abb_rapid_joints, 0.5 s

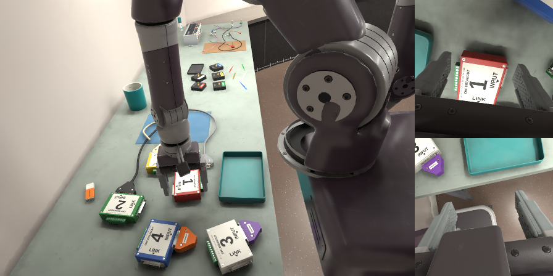R joints -53 33 26 122 -34 -36 -1, 226 159 138, 2 58 -81, 100 -3 0, 86. L joints 59 34 42 99 -20 7 -31, 208 452 50, -5 -1 -100, -14 99 0, 88. Torso joints 783. Camera -245 310 555, 79 12 -61, 8 -99 -10
T_ROB_R: MoveAbsJ [-53.3,33.1,25.9,122.2,-34.1,-36.5,-1.1], vmax, fine, tool0;
T_ROB_R: g_MoveTo 86.0;
T_ROB_L: MoveAbsJ [58.8,34.4,41.7,99.4,-20.2,6.9,-30.7], vmax, fine, tool0;
T_ROB_L: g_MoveTo 88.0;
Set_torso [782.7];

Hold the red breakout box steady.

T_ROB_R: MoveAbsJ [-53.2,33.0,25.9,122.3,-34.1,-36.5,-1.1], vmax, fine, tool0;
T_ROB_L: MoveAbsJ [59.1,36.3,44.7,95.4,-22.8,6.1,-28.3], vmax, fine, tool0;
